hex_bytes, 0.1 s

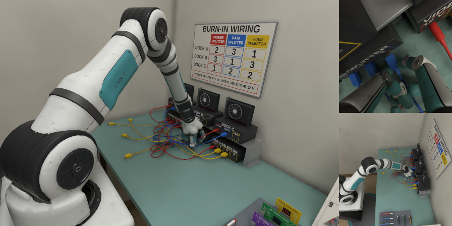R 168 478 879, 38 87 31, -69 49 -53, 39, tips 0 28 100, 14 -1 146, 16 22 108, -16 22 108, -14 -1 146. Base. Camera 1305, 2 36 93, 100 -6 0

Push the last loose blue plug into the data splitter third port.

800800800800800800C1D800800800800800800800800800800800800800800800800800800
